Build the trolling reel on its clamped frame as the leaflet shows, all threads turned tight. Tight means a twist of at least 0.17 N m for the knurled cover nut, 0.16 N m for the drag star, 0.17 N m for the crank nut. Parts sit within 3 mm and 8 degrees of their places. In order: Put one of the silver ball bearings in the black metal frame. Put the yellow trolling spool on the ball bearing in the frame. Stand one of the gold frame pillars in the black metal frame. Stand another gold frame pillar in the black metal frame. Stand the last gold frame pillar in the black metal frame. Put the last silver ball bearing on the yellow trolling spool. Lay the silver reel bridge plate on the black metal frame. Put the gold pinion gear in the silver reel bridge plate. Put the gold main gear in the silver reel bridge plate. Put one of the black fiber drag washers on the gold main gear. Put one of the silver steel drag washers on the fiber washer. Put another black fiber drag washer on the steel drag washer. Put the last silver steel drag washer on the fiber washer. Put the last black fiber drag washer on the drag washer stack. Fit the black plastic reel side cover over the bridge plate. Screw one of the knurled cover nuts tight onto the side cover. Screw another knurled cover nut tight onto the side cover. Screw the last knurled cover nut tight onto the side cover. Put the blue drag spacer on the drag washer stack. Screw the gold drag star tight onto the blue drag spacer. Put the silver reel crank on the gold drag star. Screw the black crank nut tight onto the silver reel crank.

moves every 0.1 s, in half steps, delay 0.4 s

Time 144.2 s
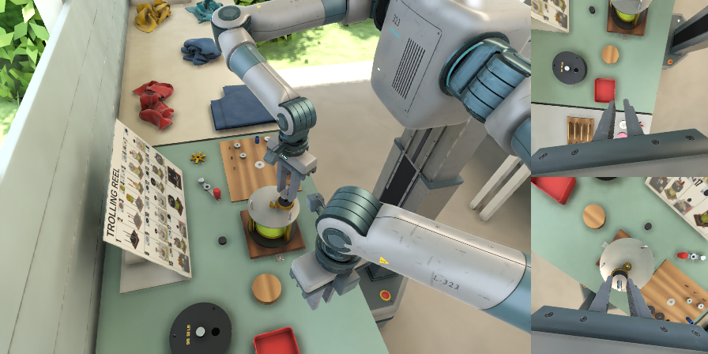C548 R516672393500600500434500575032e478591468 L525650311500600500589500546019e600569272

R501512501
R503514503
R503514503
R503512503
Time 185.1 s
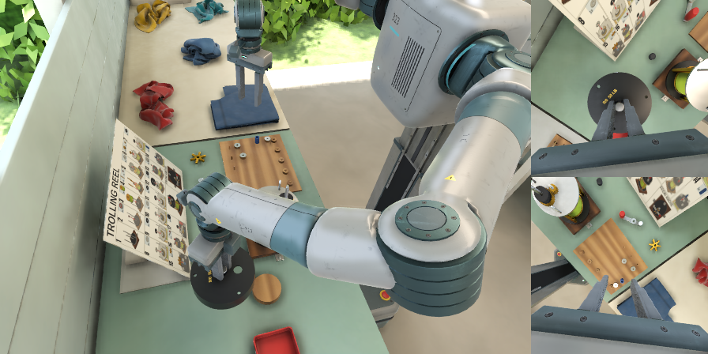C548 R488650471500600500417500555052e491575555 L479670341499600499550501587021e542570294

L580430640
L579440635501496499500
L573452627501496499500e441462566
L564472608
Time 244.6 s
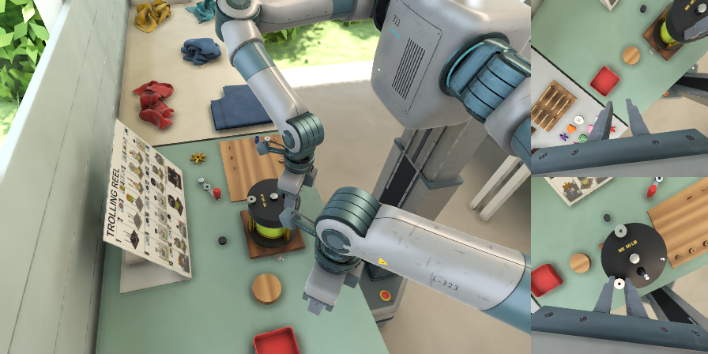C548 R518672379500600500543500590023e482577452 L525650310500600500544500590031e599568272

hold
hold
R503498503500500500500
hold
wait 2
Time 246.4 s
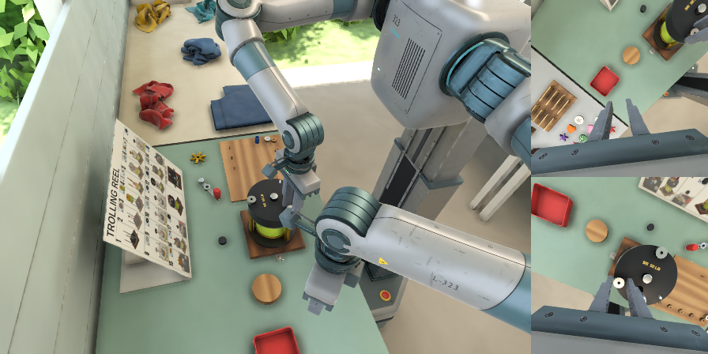C548 R518672380500600500435500576033e483575451 L525650310500600500544500590031e599568272

R503498503500350500500
R501498501499350499500
R501498501499348499500
R500498503500348500500e503492494
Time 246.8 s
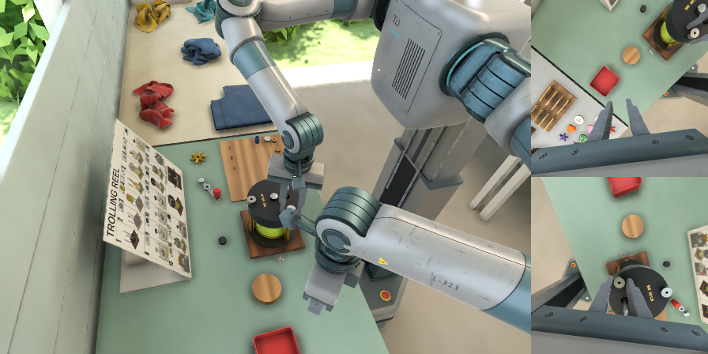C548 R518673380500600500400500501033e483574450 L525650310500600500544500590031e599568272

R503498503500348500500
R503498503500348500500
R503498503500350500500
R500498503500350500500
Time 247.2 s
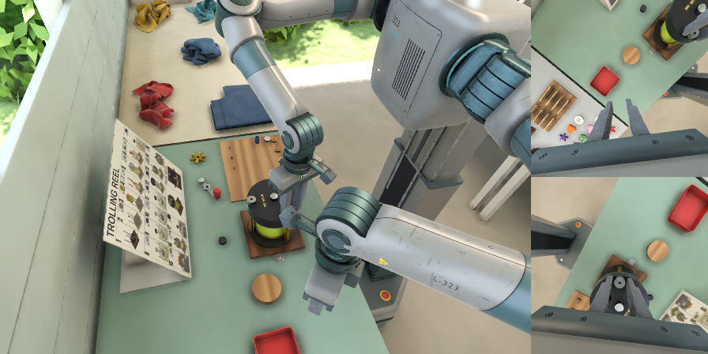C548 R518673380500600500433500425033e483573450 L525650310500600500544500590031e599568272

R500498503500348500500
R500498503500348500500e500496500
R503498503500348500500
R503498503500350500500
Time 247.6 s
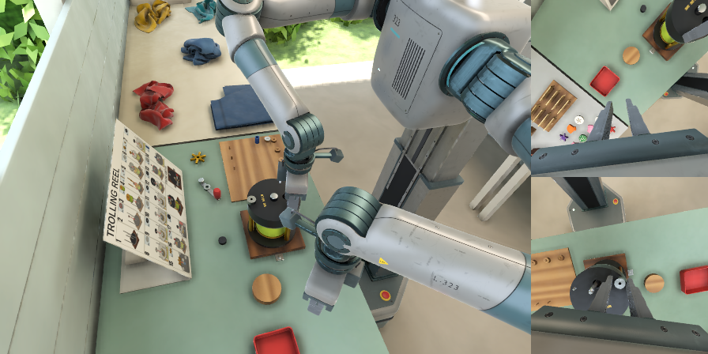C548 R518673379500600500512500401033e483572450 L525650310500600500544500590031e599568272

R503498503500350500500
R501498501500348500500
R500498503500390500500
R500498503500480500500e500498500
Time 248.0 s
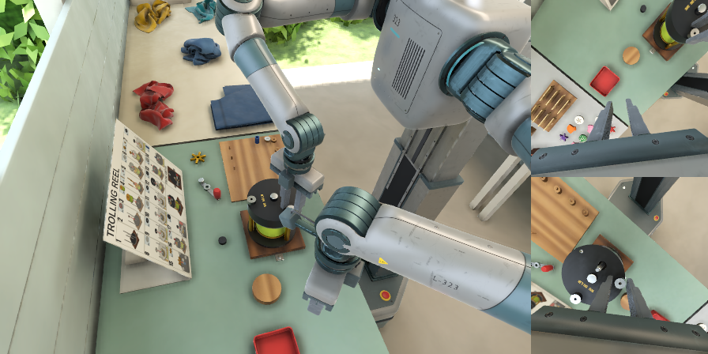C548 R518672379500600500583500444033e483572450 L525650310500600500544500590031e599568272

R503498503500568500485
R503498503500622500500
R503498503500642500500
R500498503500650500500e500502500
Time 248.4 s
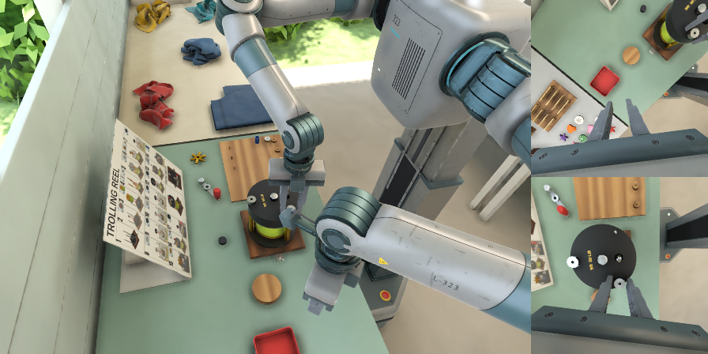C548 R518672379500600500600500503033e483572450 L525650310500600500544500590031e599568272

R500498503500652500500
R500498503500652500500
R500498503500652500500
R499498504501652501500
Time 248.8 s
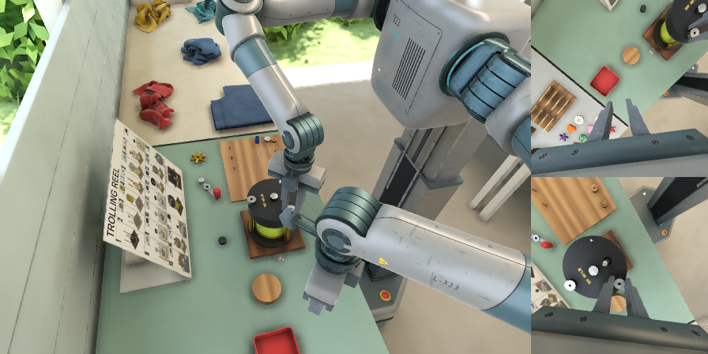C548 R518672379500600500577500436024e483572450 L525650310500600500544500590031e599568272

R499498504501652501500
R499498504501652501500
R499498504501652501500e500500500
R500498506501650501500
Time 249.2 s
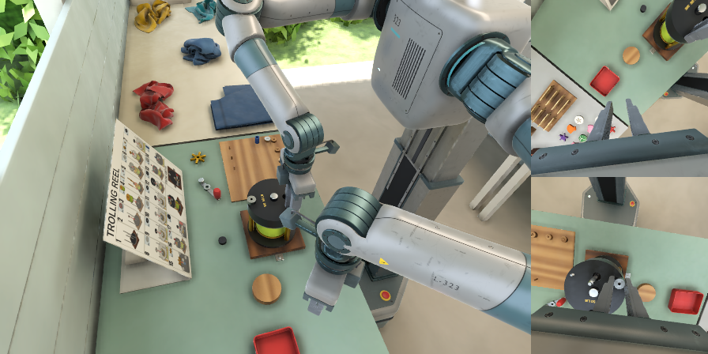C548 R518672379501600500502500400024e483573450 L525650310500600500544500590031e599568272

R500498506501650501500
R503498503500650500500
R503498503500652500500
R501498504500652500500
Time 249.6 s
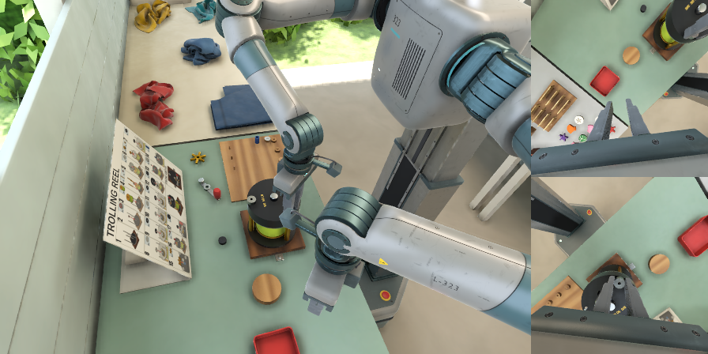C548 R518673379500600500426500433023e483573450 L525650310500600500544500590031e599568272

R501498504500652500500
R500498503500652500500e500506500
R500498503501652501500
R500498503501652501500
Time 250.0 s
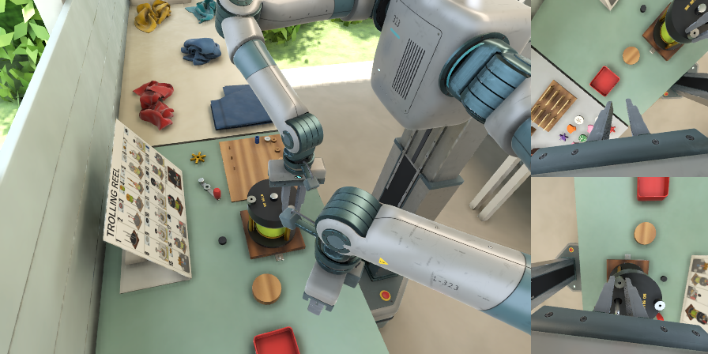C548 R518673379500600500401500511023e483574451 L525650310500600500544500590031e599568272

R500498503501652501500
R500498503500652500500
R499498504500652500500e500506500
R499498504500622500500
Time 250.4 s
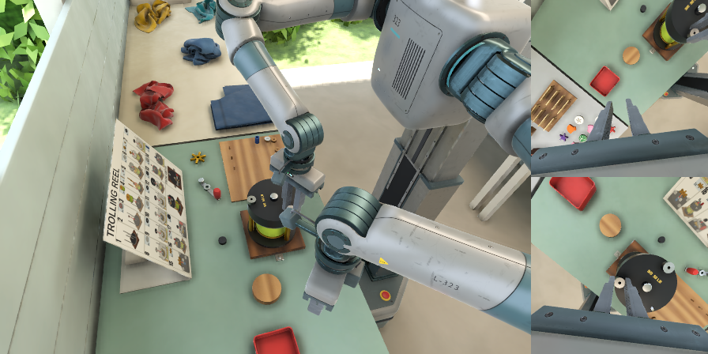C548 R518673379500600500443500582023e483575451 L525650310500600500544500590031e599568272

R500498506501538501500
R500498506501450501510
R500498506501386501500
R500498506500358500500
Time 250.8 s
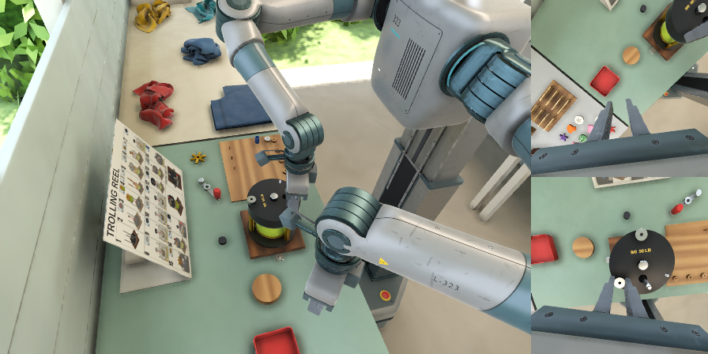C548 R518673379501600500522500598023e482577452 L525650310500600500544500590031e599568272

R503498503500350500500
R501498501500350500500e501492496
R501498501500350500500
R501498501500348500500
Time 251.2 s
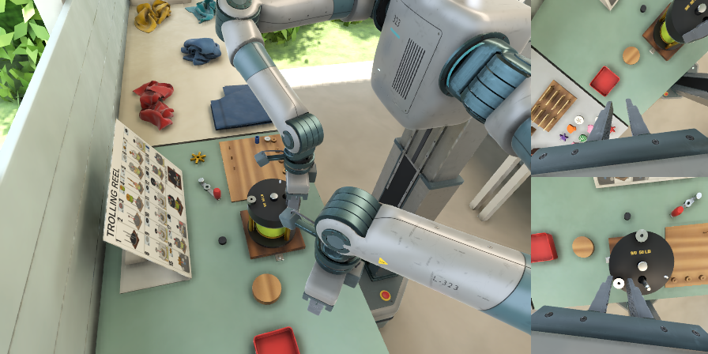C548 R518673380500600500481500598033e482576451 L525650311500600500544500590031e599568272

R503500503500348500500
R503498503499348499500e503494494
R503498503499348499500
R501498501499348499500
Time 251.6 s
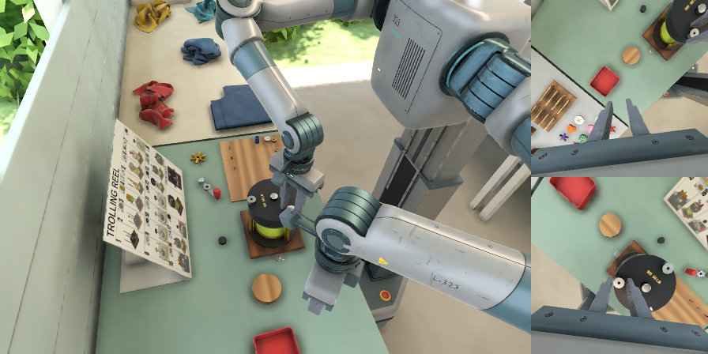C548 R518673379500600501414500550033e483575451 L525650310500600500544500590031e599568272

R501498501500350500500
R501498501500350500500
R501498504500350500500e503494494
R501498504500348500500
